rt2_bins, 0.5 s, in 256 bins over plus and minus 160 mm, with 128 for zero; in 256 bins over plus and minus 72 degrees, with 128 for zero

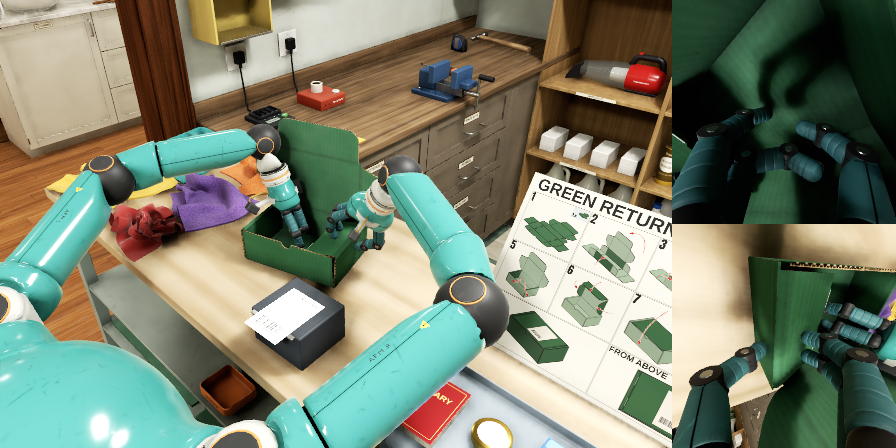R 646 -43 933, 19 54 -82, -17 84 51, 37, tips 0 -28 146, 12 26 146, -12 26 146. L 654 85 878, 5 -29 -96, 58 79 -21, 4, tips 0 22 139, 12 -21 146, -12 22 97. Base. Camera -128 -489 1555, 71 44 -55, 51 -86 -2

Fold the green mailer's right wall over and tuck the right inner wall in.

0 122 131 104 102 126 122 183 128 128 128 128 128 128 128 128 128 128 128 128 128 128 128 245 128 127 126 128 127 128 128 128 128 128 128 128
